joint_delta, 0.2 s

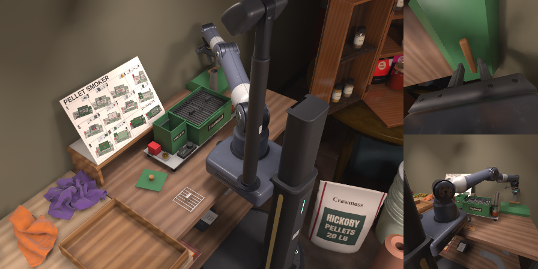R joints 32 83 10 -10 80 -127, 655 -410 139, 2 -21 -98, 99 12 0, 34. Torso joints 580. Base. Camera -630 959 1278, 53 -52 -66, -71 -70 -1

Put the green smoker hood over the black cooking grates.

R500504511500485503500 B500500500
